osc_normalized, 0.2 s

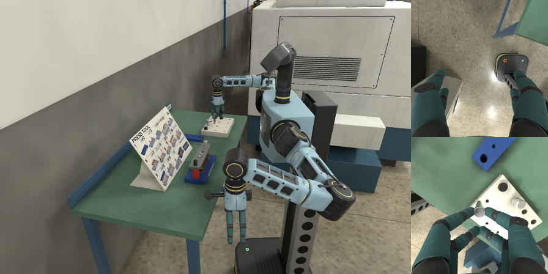R 304 -512 1010, 0 -2 -100, 46 -89 2, 13, tips 19 -14 130, 19 15 130, -19 6 127, -19 -6 127. L 299 480 1081, 0 0 -100, 0 -100 0, 112, tips 19 66 131, 19 -66 131, -19 -66 131, -19 66 131. Base. Camera 379 1137 1738, 0 -88 -47, -100 1 -3

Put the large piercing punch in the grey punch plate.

[0.070, 0.283, 0.070, 0.000, 0.001, 0.120, 0.99, 0.000, 0.000, 0.000, 0.000, 0.000, 0.000, 0.000, 0.000, 0.000, 0.000, 0.000, 0.000, 0.000, 0.000, 0.000, 0.000, 0.000, 0.000, -1.00, 0.000, 0.000, 0.000, 0.000, 0.000, 0.000, 0.000, 0.000, 0.000, 0.000, 0.000, 0.000, 0.000, 0.000, 0.000]
